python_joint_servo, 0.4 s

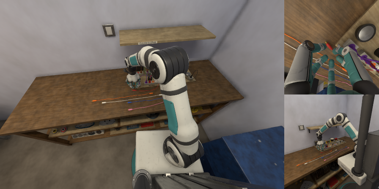R joints -25 33 93 -1 55 123, 581 239 73, 0 -3 -100, -13 -99 3, 38, tips 0 -37 146, 17 -6 147, 13 18 147, -13 18 147, -18 -6 147. Torso joints 587. Base. Camera 15 186 723, 58 -2 -81, -3 -100 0
arm.servo_j([-0.438, 0.571, 1.624, -0.025, 0.958, 2.153])
arm.gripper.move(0.038)
arm.move_thumb(0.000, -0.037, 0.146)
arm.move_index(0.017, -0.006, 0.147)
arm.move_middle(0.013, 0.018, 0.147)
arm.move_ring(-0.013, 0.018, 0.147)
arm.move_little(-0.018, -0.006, 0.147)
torso.move(0.587)
base.move(0.000, 0.000, 0.000)

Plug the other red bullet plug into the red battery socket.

arm.servo_j([-0.438, 0.584, 1.649, -0.027, 0.921, 2.149])
arm.move_thumb(0.000, -0.037, 0.147)
arm.move_ring(-0.014, 0.018, 0.147)
